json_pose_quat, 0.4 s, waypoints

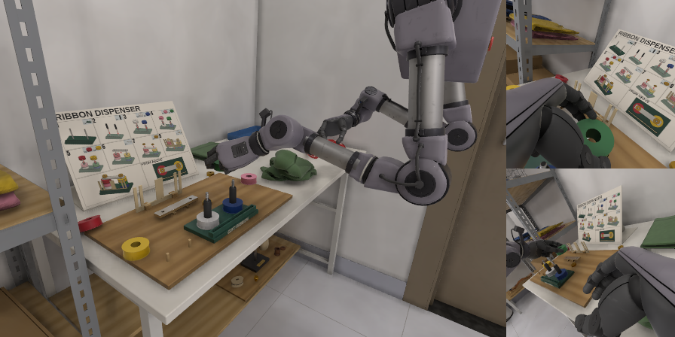R 271 -42 175, -30 82 -50, 94 34 0, 29, tips 15 25 125, 22 69 126, 5 69 125, -13 70 122, -33 70 109. L 457 314 151, 64 -40 -66, -53 -85 0, 52, tips 15 -12 124, 23 -78 125, 5 -80 125, -12 -42 56, -28 -39 52. Base. Camera -67 932 437, 52 -77 -35, -82 -57 3
{"right": {"position": [0.271, -0.042, 0.175], "rotation": [0.410, -0.496, -0.709, -0.288], "gripper": 0.029, "thumb": [0.015, 0.025, 0.125], "index": [0.022, 0.069, 0.126], "middle": [0.005, 0.069, 0.125], "ring": [-0.013, 0.070, 0.122], "little": [-0.033, 0.070, 0.109]}, "left": {"position": [0.457, 0.314, 0.151], "rotation": [0.113, 0.875, -0.249, 0.399], "gripper": 0.052, "thumb": [0.015, -0.012, 0.124], "index": [0.023, -0.078, 0.125], "middle": [0.005, -0.080, 0.125], "ring": [-0.012, -0.042, 0.056], "little": [-0.028, -0.039, 0.052]}, "base": [0.000, 0.000, 0.000]}

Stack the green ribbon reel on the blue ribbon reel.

{"right": {"position": [0.271, -0.042, 0.174], "rotation": [0.409, -0.497, -0.709, -0.288], "middle": [0.005, 0.068, 0.125], "little": [-0.033, 0.071, 0.109]}, "left": {"position": [0.403, 0.341, 0.152], "rotation": [0.108, 0.878, -0.239, 0.400], "gripper": 0.037, "thumb": [0.016, -0.025, 0.123], "index": [0.023, -0.072, 0.124], "middle": [0.005, -0.072, 0.124], "little": [-0.028, -0.040, 0.051]}}
